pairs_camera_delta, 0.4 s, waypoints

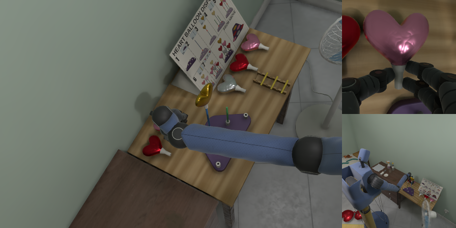R 25 55 1612, 20 18 96, 49 -87 5, 11, tips 0 -17 176, 15 18 178, -15 15 177. Base. Camera 1526, -16 -43 -89

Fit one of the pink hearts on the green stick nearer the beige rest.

position x=+1 y=+70 z=-128 rotation rx=+4.1 ry=-22.7 rz=+8.1 grip=-11 thumb thumb_x=+0 thumb_y=+26 thumb_z=-13 index index_x=+0 index_y=-24 index_z=-11 middle middle_x=+0 middle_y=-18 middle_z=-8 | base forward=+0 left=+0 turn_left=+0.0
